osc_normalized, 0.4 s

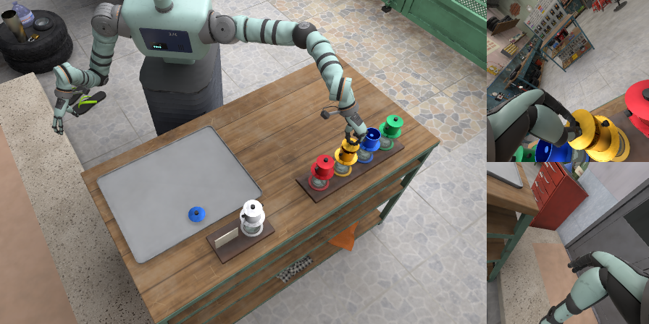R 425 -366 794, 0 0 -100, 94 -33 0, 81, tips 13 -10 103, 18 89 104, 3 90 105. L 505 717 940, 0 0 -100, -52 -85 0, 3, tips 14 -27 104, 14 -49 105, 5 -38 53. Base. Camera 1334 434 1961, -57 -6 -82, -11 99 0

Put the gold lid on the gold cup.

[0.000, 0.000, 0.000, 0.000, 0.000, 0.000, -1.00, 0.000, 0.000, 0.000, 0.000, 0.000, 0.000, 0.000, 0.000, 0.000, -0.001, -0.004, -0.081, 0.006, 0.002, 0.000, 1.00, 0.000, 0.000, 0.000, 0.000, 0.000, 0.000, 0.000, 0.000, 0.000, 0.000, 0.000, 0.000]
